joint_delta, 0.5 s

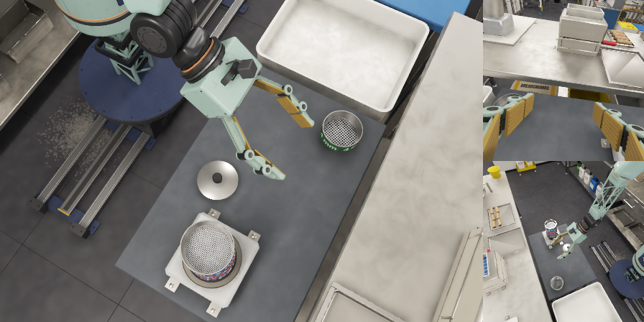R joints 31 38 127 140 37 12, 801 -313 210, 76 -1 -65, 0 -100 1, 120. Torso joints 161. Camera 869 -639 983, -16 30 -94, 87 49 0

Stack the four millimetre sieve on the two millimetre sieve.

R439561519532571436500
